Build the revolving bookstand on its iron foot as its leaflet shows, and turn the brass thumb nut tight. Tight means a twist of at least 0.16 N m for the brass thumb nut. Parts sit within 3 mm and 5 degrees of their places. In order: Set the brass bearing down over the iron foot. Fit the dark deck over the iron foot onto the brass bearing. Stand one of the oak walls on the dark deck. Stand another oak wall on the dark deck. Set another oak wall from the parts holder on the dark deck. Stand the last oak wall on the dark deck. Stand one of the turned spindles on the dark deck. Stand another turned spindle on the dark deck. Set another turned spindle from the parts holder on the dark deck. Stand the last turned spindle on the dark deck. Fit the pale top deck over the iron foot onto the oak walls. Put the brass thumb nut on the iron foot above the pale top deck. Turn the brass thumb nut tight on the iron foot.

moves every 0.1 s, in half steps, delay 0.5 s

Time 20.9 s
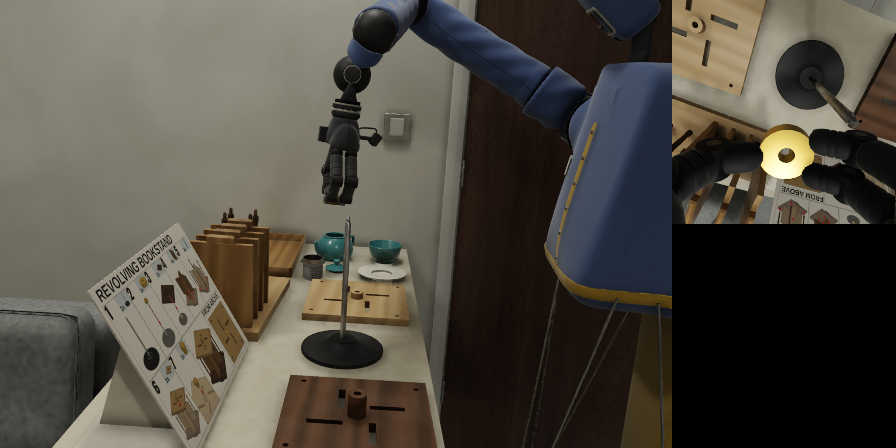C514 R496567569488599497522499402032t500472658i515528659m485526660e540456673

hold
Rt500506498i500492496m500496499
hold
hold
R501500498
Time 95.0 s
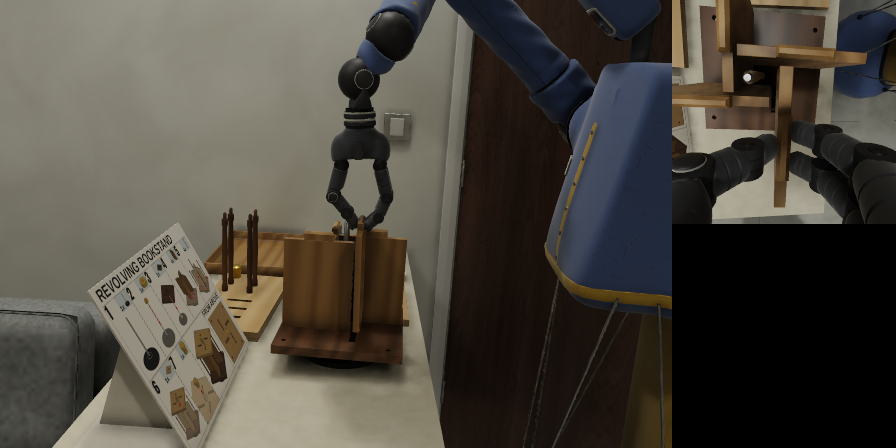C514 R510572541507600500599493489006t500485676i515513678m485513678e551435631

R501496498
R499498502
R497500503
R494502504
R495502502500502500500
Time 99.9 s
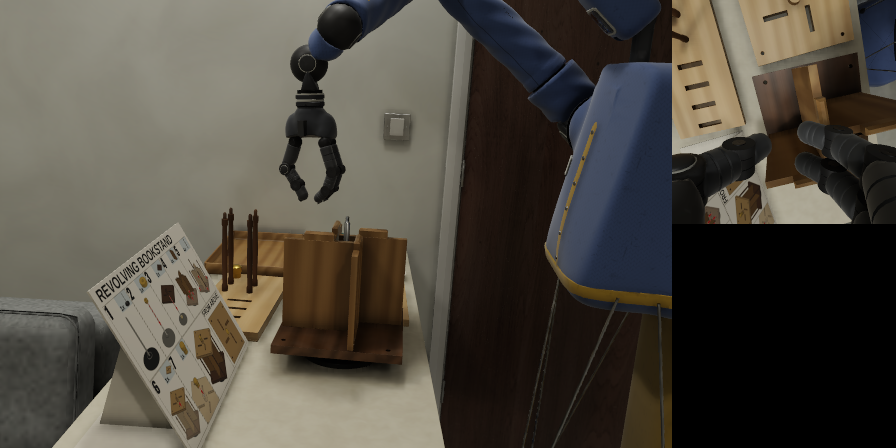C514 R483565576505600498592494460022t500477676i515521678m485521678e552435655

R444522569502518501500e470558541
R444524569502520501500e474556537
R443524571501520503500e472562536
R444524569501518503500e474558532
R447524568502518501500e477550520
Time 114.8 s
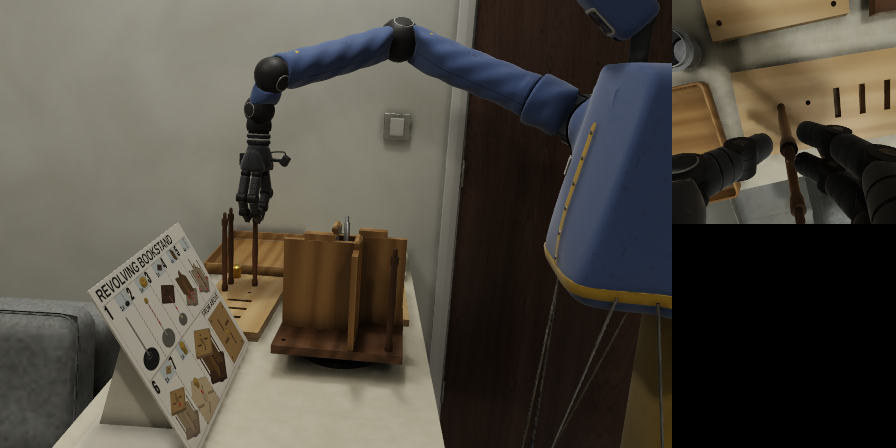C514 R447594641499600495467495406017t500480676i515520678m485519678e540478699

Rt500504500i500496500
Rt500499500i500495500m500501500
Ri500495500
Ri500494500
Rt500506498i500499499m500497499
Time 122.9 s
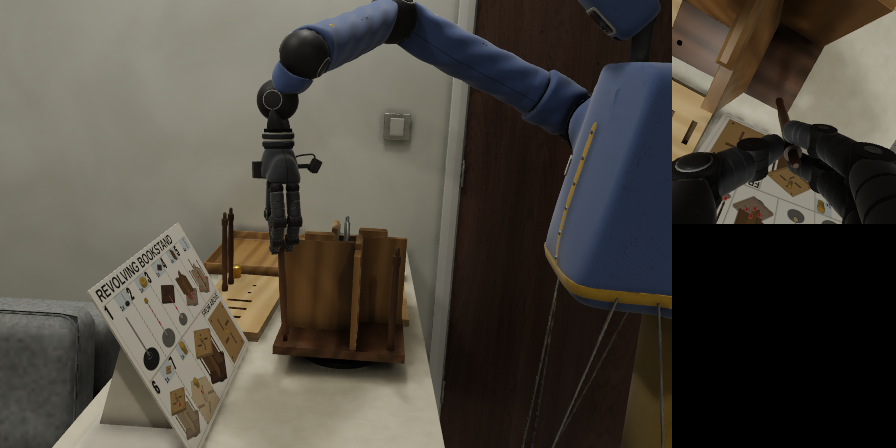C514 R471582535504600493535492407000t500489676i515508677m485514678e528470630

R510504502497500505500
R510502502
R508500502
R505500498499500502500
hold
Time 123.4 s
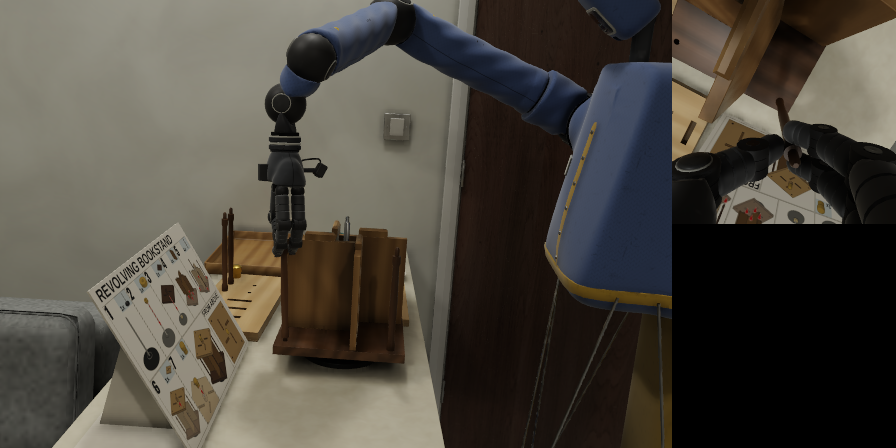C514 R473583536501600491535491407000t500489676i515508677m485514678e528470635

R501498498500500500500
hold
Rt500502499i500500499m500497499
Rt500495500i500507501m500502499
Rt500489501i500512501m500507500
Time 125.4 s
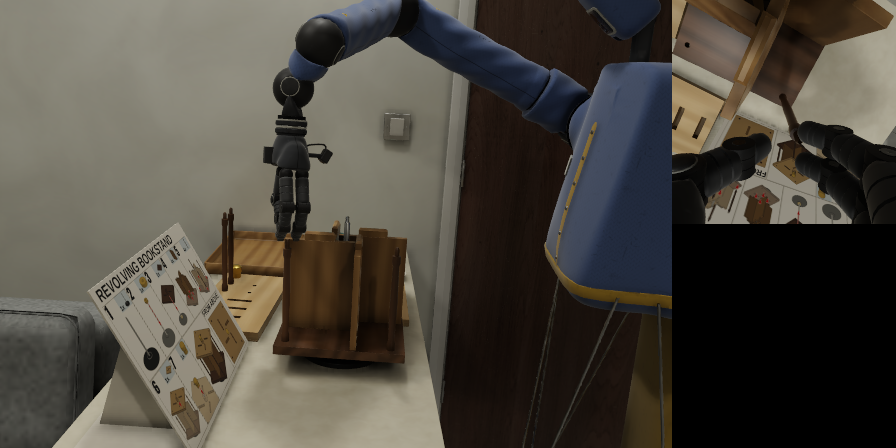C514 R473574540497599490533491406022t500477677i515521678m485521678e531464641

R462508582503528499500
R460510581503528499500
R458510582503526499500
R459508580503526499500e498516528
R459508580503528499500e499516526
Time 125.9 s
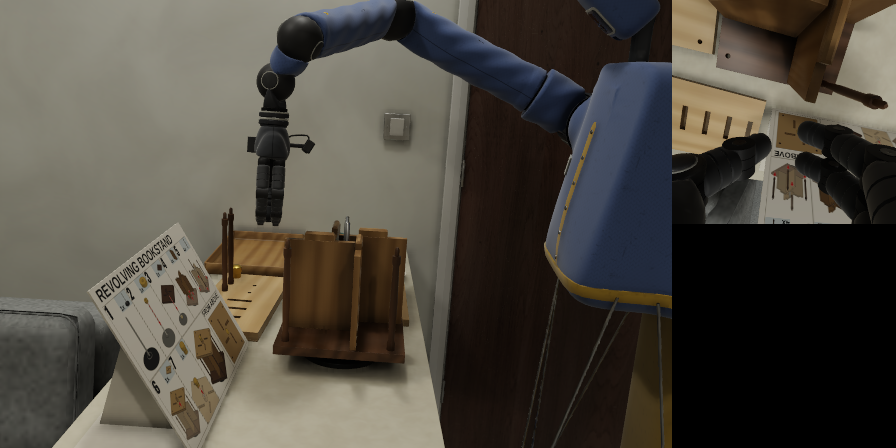C514 R462574562497600491508491401022t500477677i515521678m485521678e531466655

R461508579501528498500e495520524
R460510581501528498500e496522527
R460510583503528499500
R460508581503528499500
R458506582501528498500
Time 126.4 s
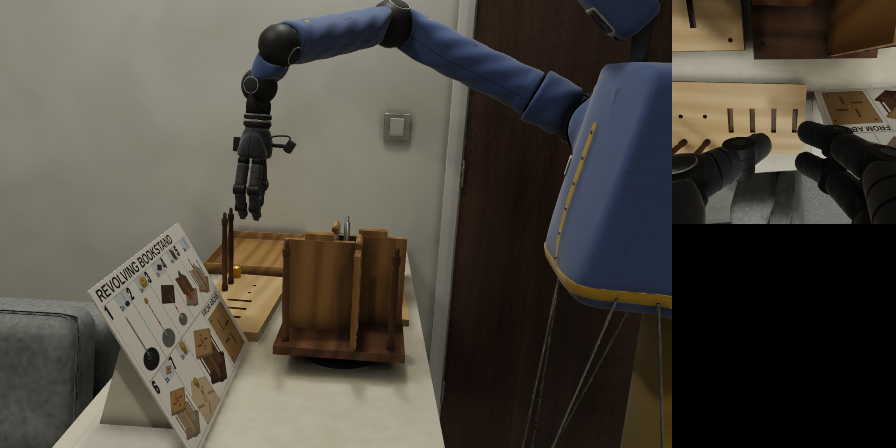C514 R451577585497600493482493402022t500477677i515521678m485521678e531470666

R459508580501528498500
R461510579503526499500e497522512
R467506566502522501500e497508501
R477502551502518501500e499496493
R488498525e498496490
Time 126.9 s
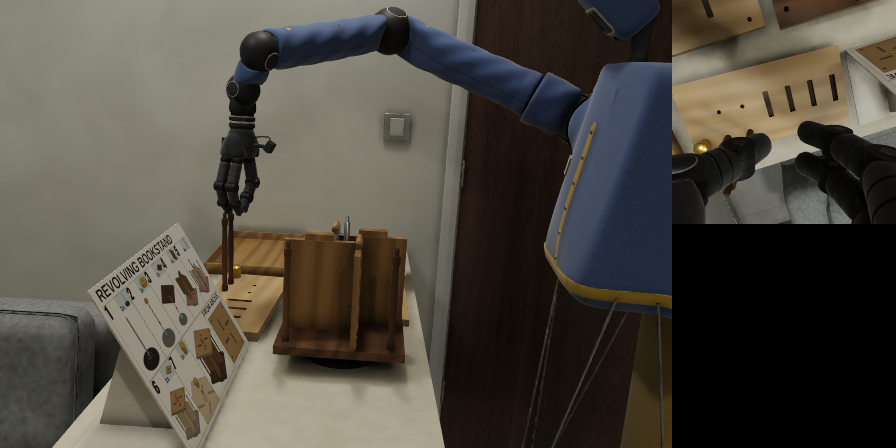C514 R440580608497600495457494410022t500477677i515521678m485521678e531475674

R497498507e497502492
hold
R503498497500500500500
hold
hold
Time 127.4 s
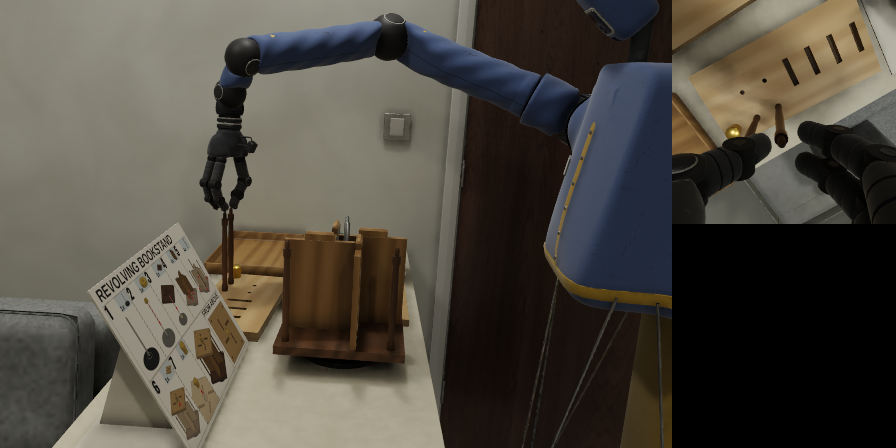C514 R430583628498600496438495422022t500477677i515521678m485521678e531477677

R503512497500502500500
R504526495t500501500i500499500m500499500
R503534497499500502500
R501532498499500502500
R503530497
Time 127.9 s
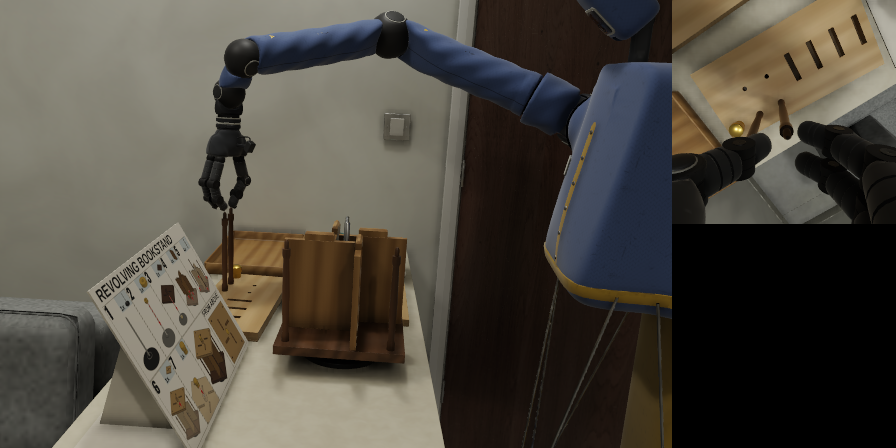C514 R430583629498600496437495422022t500477677i515521678m485521678e531476677

R504528495t500504500i500496500m500496500
R502516496t500505500i500495500m500495500
Rt500505500i500495500
Rt500505500i500495500m500495500
Rt500505500i500495500m500495500
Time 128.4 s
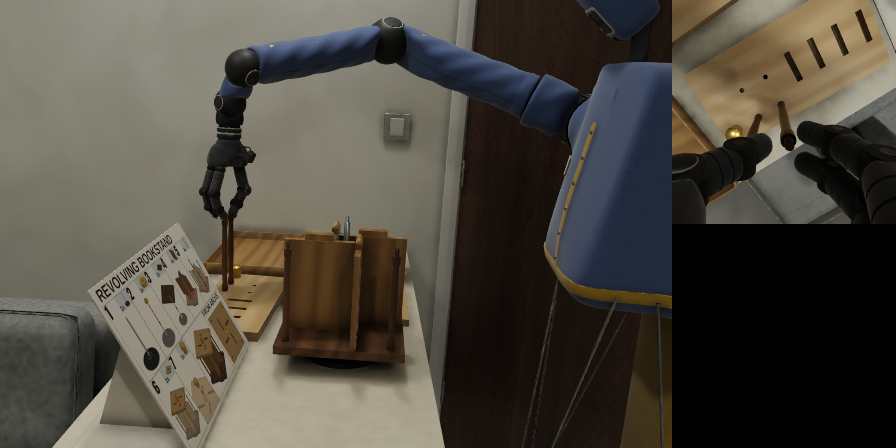C514 R430590629497600495436495423020t500478677i515521678m485521678e530481679

Rt500505500i500495500m500495500
Rt500502500i500494500m500495500
Rt500499500i500494500m500500499
Rt500503499i500498499m500498499
Rt500507497i500496497m500496498
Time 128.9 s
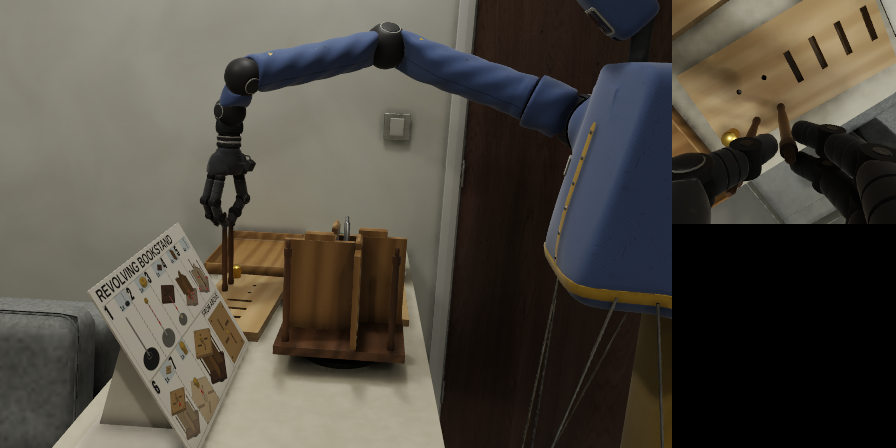C514 R430594629497600495436495423010t500484677i515515678m485516678e530483680

Rt500511496i500495497m500493498
Rt500508497i500495498m500494498
R503494497
R503478497i500495498
R505460498t500507497e504480491
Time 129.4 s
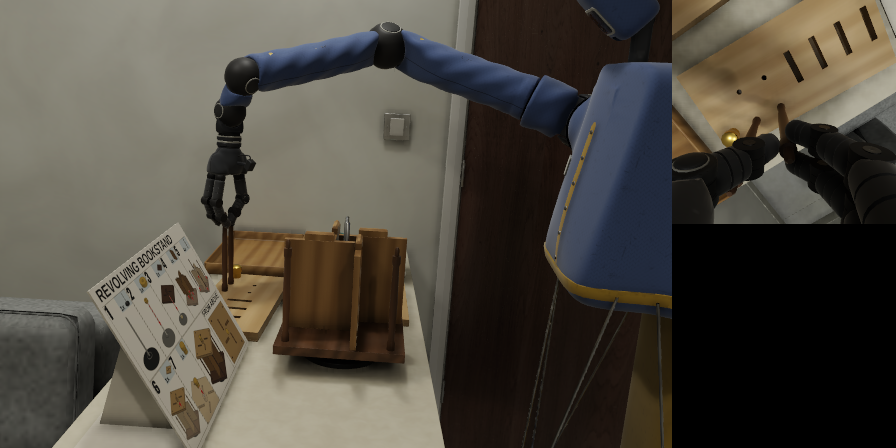C514 R430594629497600495436495423004t500485677i515510679m485512678e530483680

R519444493500494500500
R542438484500488500500
R576450473500480500500
R604466466500472500500t500508497i500494498m500494498e535464547
R616476459498468499500t500509496i500493497m500493497e535466547
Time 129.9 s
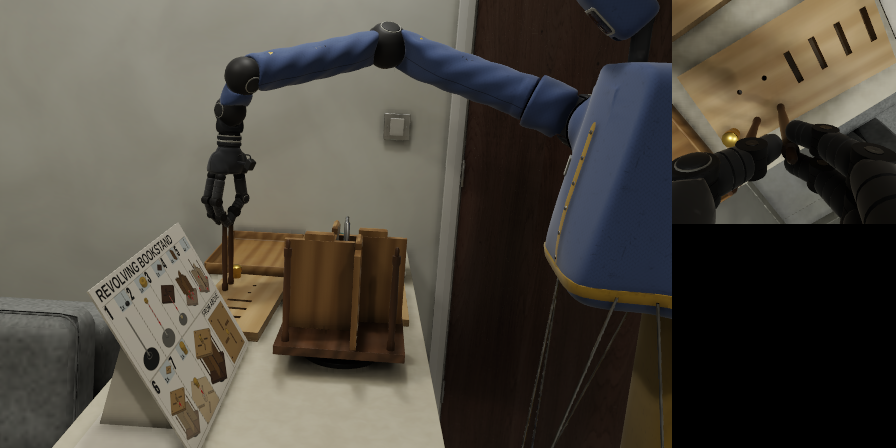C514 R430593629497600495436495423001t500488676i515511678m485511678e530482680

R620478459498466499500e535470545
R620480459499466497500t500509496e533474539
R619480456499466497500e529478533
R619480456499466497500e528480530
R619480456499466497500e527480528
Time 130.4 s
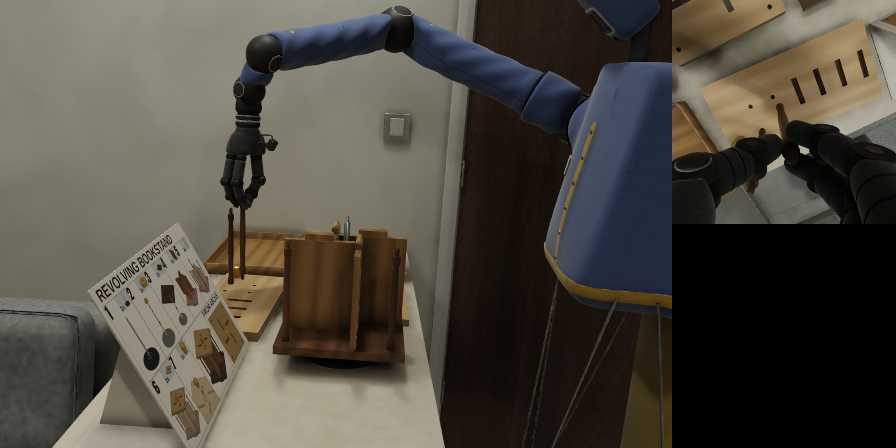C514 R445580624497600495448494415001t500488676i515511678m485511678e538471687

R620484454497466497500e522482519
R616484448497466497500e517482510
R613488442499466497500e510484498
R610492434499466497500e501486487
R606496428499466497500e495488478
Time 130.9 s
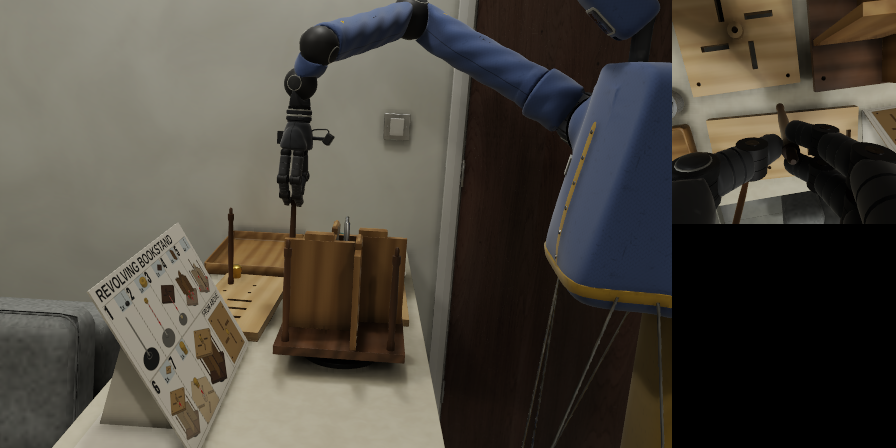C514 R476575612498600494477493403000t500488676i515510678m485511678e548462698

R603498424499466497500e488490468
R598504426499468497500e484494464
R586512434497472497500e481500465
R558526456497482497500
R527534479499492497500
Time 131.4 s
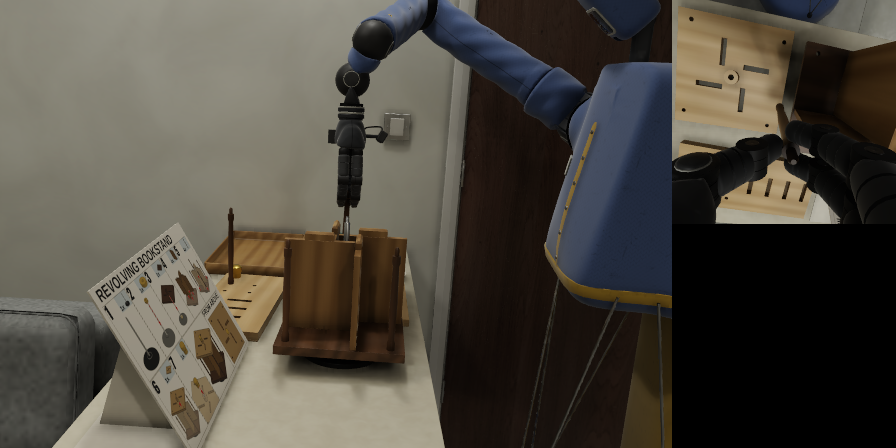C514 R507572598500600493509493401000t500488676i515510678m485511678e552456699

R508524493
hold
hold
hold
hold
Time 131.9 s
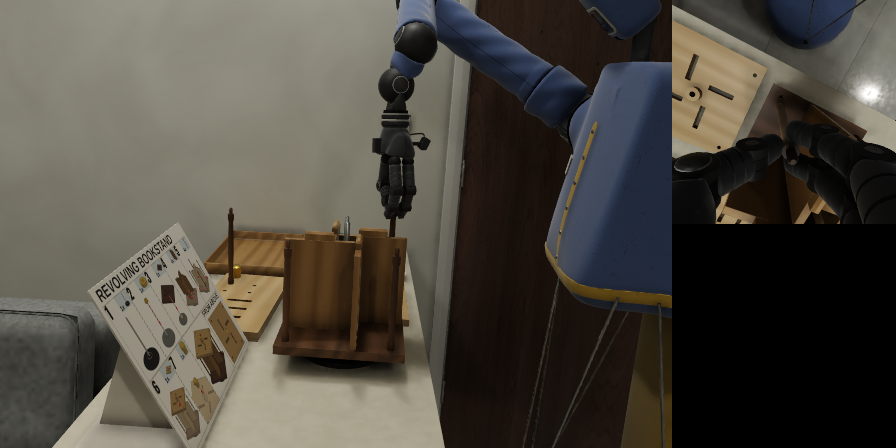C514 R529575581503600492534492406000t500488676i515510678m485511678e548453689

hold
R504500500
R508502502
R507502503
R507502503
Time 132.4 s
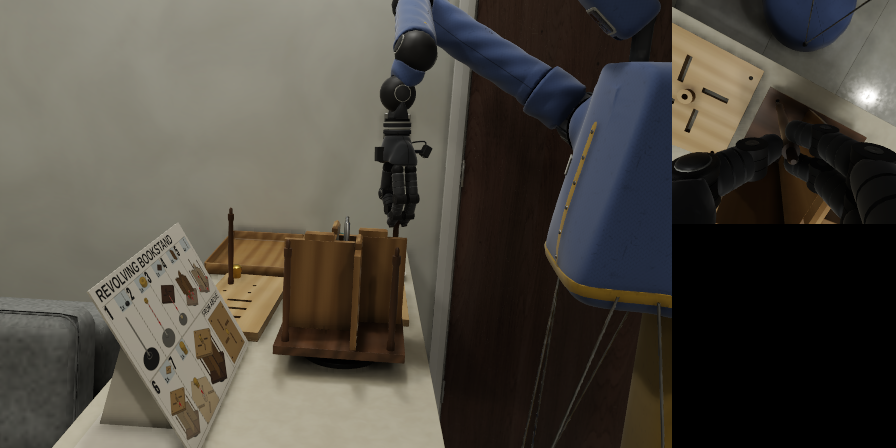C514 R530578581504600492535491407000t500488676i515510678m485511678e547455688

R506506501
R505508498
R503510497
R501510498
R501510498
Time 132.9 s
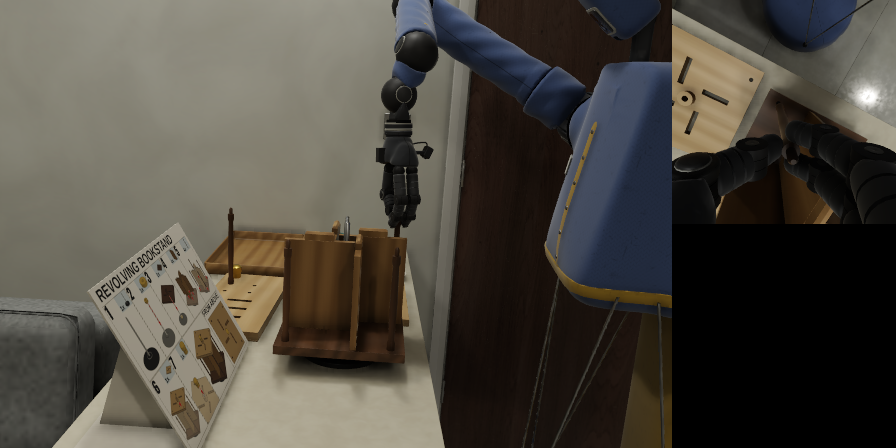C514 R531578582504600492535491407000t500488676i515510678m485511678e547456689

R502508496
R502508496
R502508496
R503510495
R504508495502500501500
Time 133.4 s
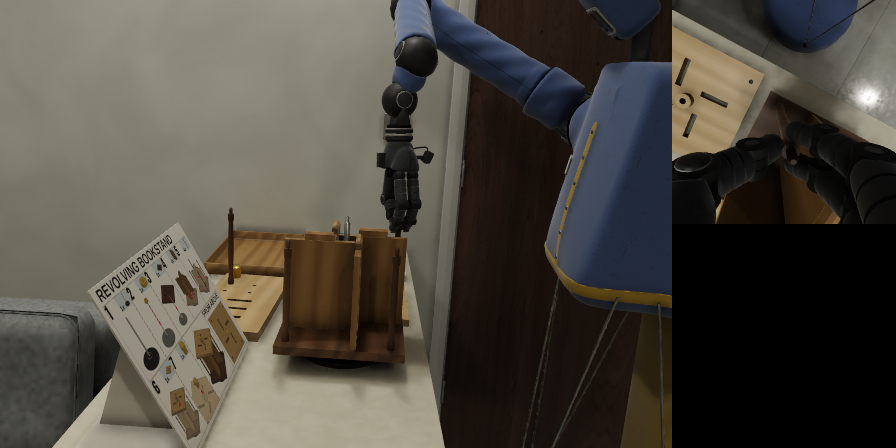C514 R531581582504600492535491407000t500488676i515510678m485511678e546458689

R503504497
R502500496
hold
hold
hold
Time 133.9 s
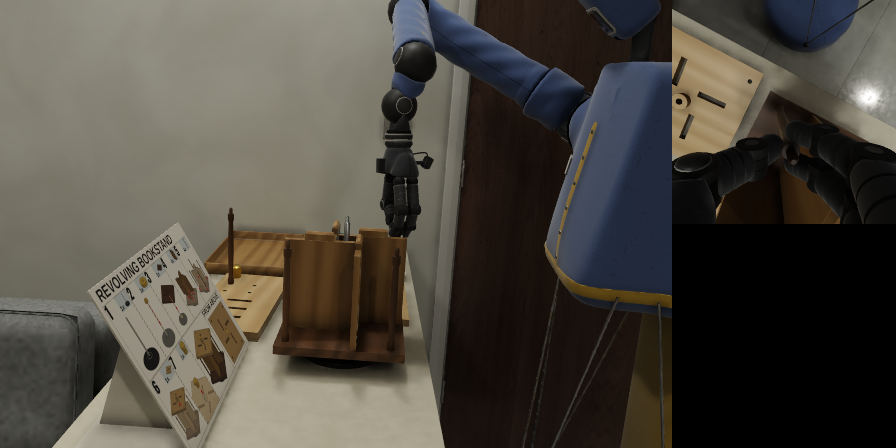C514 R532584581504600492535492407000t500488676i515510678m485511678e544460688

Rt500504497i500498498m500497498
Rt500495500i500505500m500505500
Rt500490500i500510500m500510500
Rt500489501i500511501m500510501
Ri500509501m500508501
Ri500504501m500503501
Rt500499500i500501500m500501500
R501494498
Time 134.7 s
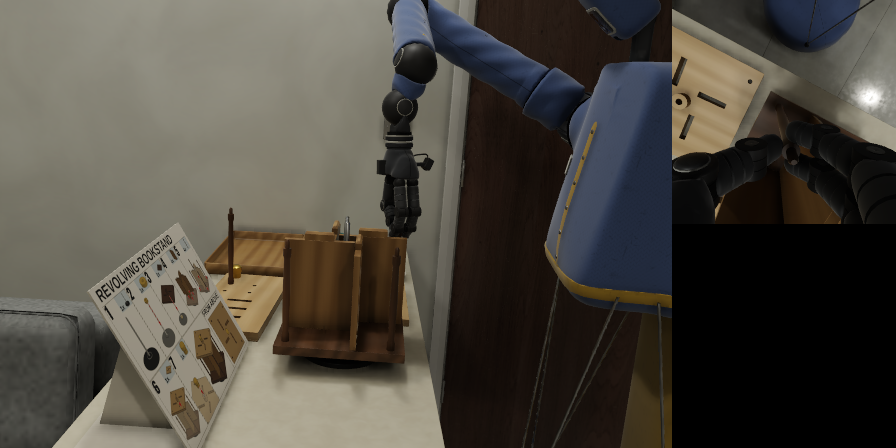C514 R532585581503600493535492406002t500487676i515511677m485512677e544460687

R501476498e513486506
R498456499i500499500e522474510
R482440511500504500500t500501500e528470520
R456438524502512501500
R425460543502520501500
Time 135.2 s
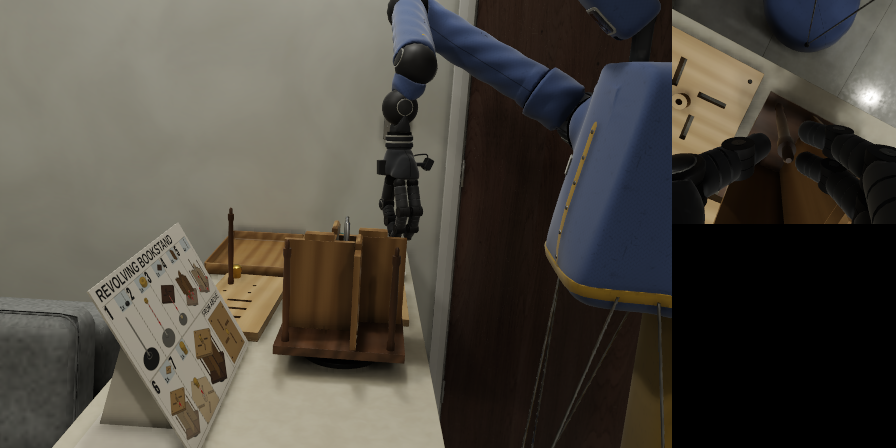C514 R532585581503600493535492407023t500477677i515522678m485522678e544460687

R402488556500524500500e510514535
R389504563500526500500m500499500e505520533
R390504562502528501500e500520524
R393504561504528502500e495520515
R393504561503526503500e493520510
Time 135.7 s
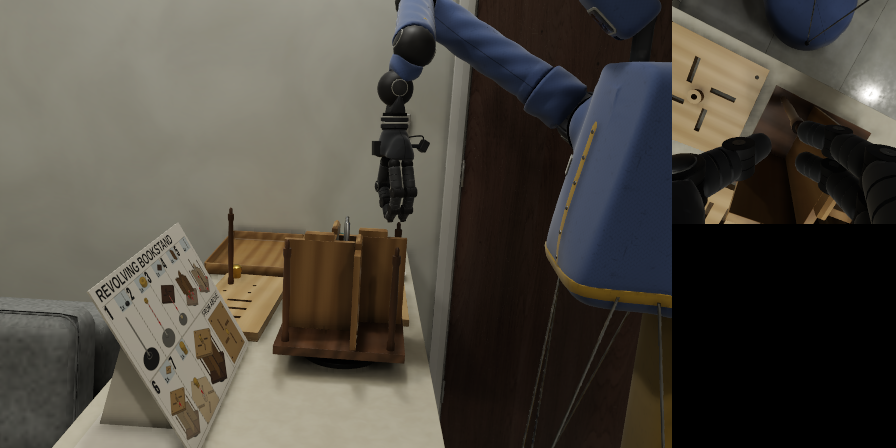C514 R527573584503600493531492405022t500477676i515521678m485522678e549453691

R392504562503526503500e490520507
R392504562501528503500e487522500
R390506562501528503500e483522494
R390506562503528503500
R390504562503528503500
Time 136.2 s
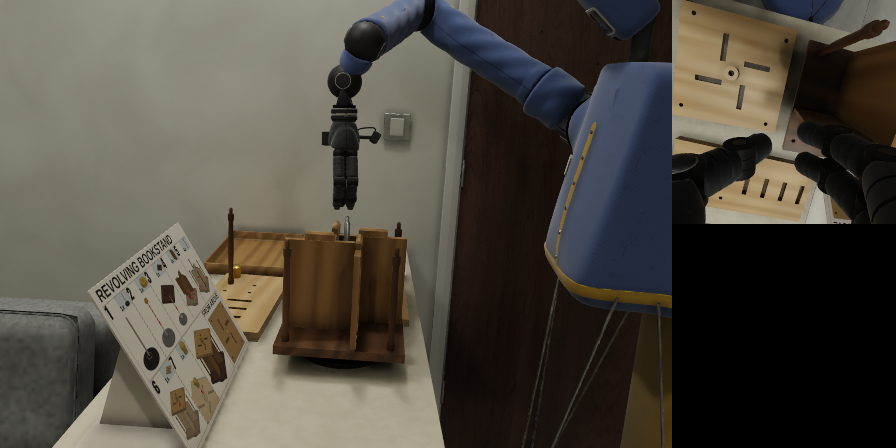C514 R498573602502600493507493401021t500478676i515521678m485521678e551457698

R390504562504526502500
R390504562504526502500e468526463
R391504560503528503500e466526458
R397510556503526503500e463534456
R410516551503522503500e461540456
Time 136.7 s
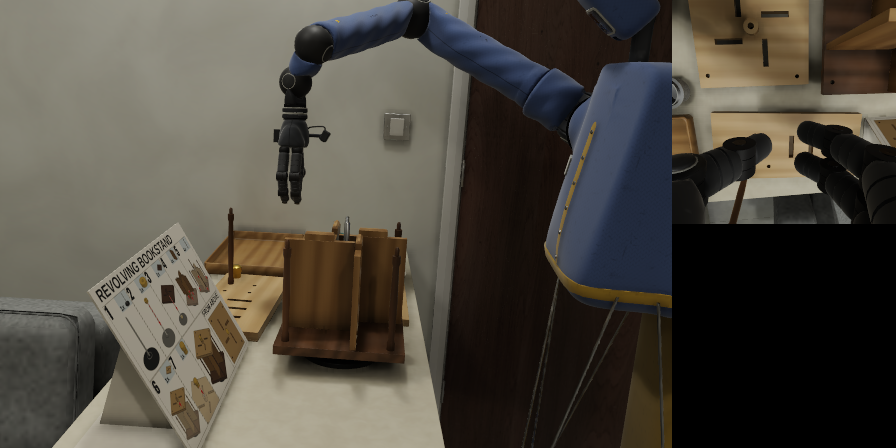C514 R469575620500600493482493402021t500478676i515521678m485521678e547463698

R441528532503514503500
R474534512503508503500
R493522501
hold
hold
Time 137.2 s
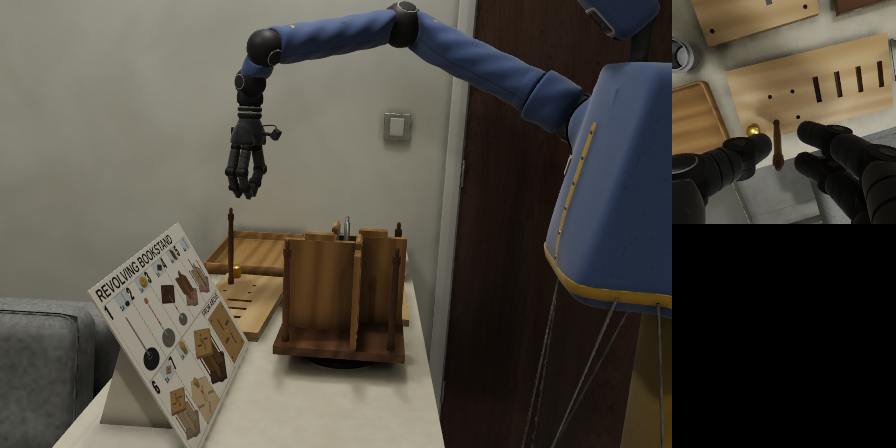C514 R440577638499600494458494409021t500478676i515521678m485521678e539470689

hold
R503510495498500499500i500499500
R503524495
R502534496
R503534497
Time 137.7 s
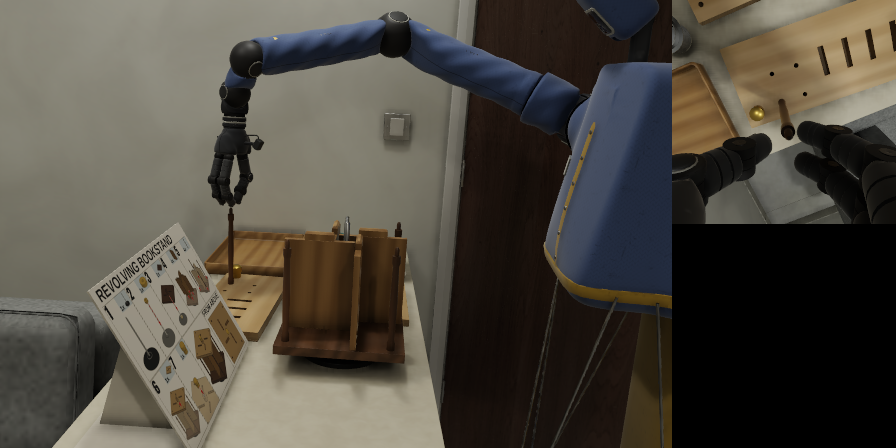C514 R431584643498600495451495413021t500478676i515521678m485521678e535475686

R503532497
R502526496t500504500i500496500m500496500
R502514496i500495500
Rt500505500i500495500m500495500
Rt500505500i500495500m500495500
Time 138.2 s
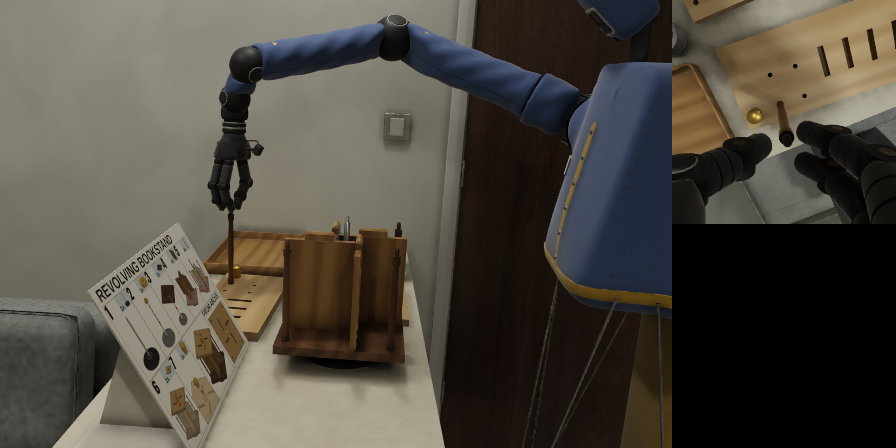C514 R431588643498600495451494413020t500478676i515520678m485521678e534478687

Rt500504500i500495500m500495500
Rt500504500i500495500m500495500
Rt500505500i500494500m500495500
Rt500501500i500499500m500499500
R503498497t500503498i500497498m500498498
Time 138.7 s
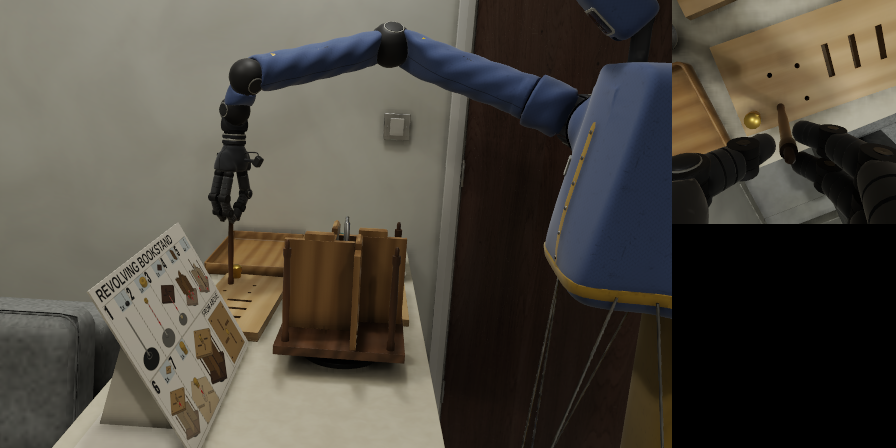C514 R431594642498600495451495413013t500481676i515516678m485517678e533482688

Rt500507496i500495496m500495497
R503494499t500509496i500493497m500493497
R501478498e502490492
R504458495
R516442481500494500500m500493497
